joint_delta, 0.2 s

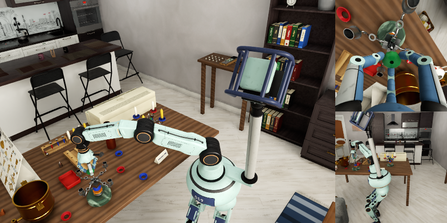R joints 61 53 42 8 80 -64, 324 -584 230, 0 0 -100, 100 4 0, 38, tips 0 -26 146, 24 14 146, -23 13 146. Torso joints 236. Base. Camera 933 391 1230, -71 -48 -52, -53 85 -6

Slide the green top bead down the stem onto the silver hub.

R499491548499468496485t500513495i484491493m516491492 B500500500
